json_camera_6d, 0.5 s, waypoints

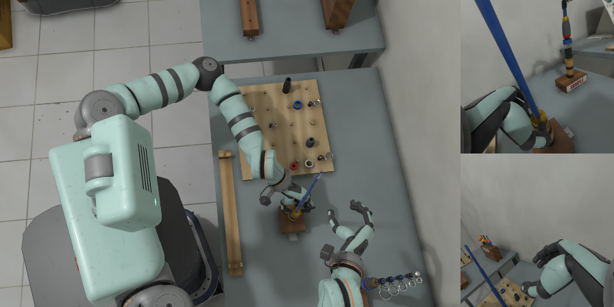R 237 118 908, -28 -60 75, 95 -30 11, 38, tips 13 14 104, 18 65 105, 3 65 106. L 183 165 1200, 1 73 68, -100 1 0, 13, tips 14 -21 91, 14 -56 92, 5 -37 56. Base. Camera 1305, 0 -34 -94
{"right": {"position": [0.237, 0.118, 0.908], "rotation": [-0.158, -0.742, -0.651, 0.947, -0.300, 0.111], "gripper": 0.038, "thumb": [0.013, 0.014, 0.104], "index": [0.018, 0.065, 0.105], "middle": [0.003, 0.065, 0.106]}, "left": {"position": [0.183, 0.165, 1.200], "rotation": [0.004, 0.680, -0.734, -1.000, 0.009, 0.003], "gripper": 0.013, "thumb": [0.014, -0.021, 0.091], "index": [0.014, -0.056, 0.092], "middle": [0.005, -0.037, 0.056]}, "base": [0.000, 0.000, 0.000]}

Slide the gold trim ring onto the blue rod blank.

{"right": {"position": [0.237, 0.118, 0.908], "rotation": [-0.159, -0.742, -0.651, 0.947, -0.300, 0.112], "gripper": 0.038, "thumb": [0.013, 0.014, 0.104], "index": [0.018, 0.065, 0.105], "middle": [0.003, 0.065, 0.105]}, "left": {"position": [0.184, 0.165, 1.201], "rotation": [0.004, 0.680, -0.733, -1.000, 0.010, 0.004], "gripper": 0.018, "thumb": [0.014, -0.018, 0.091], "index": [0.014, -0.059, 0.092], "middle": [0.005, -0.037, 0.057]}, "base": [0.000, 0.000, 0.000]}
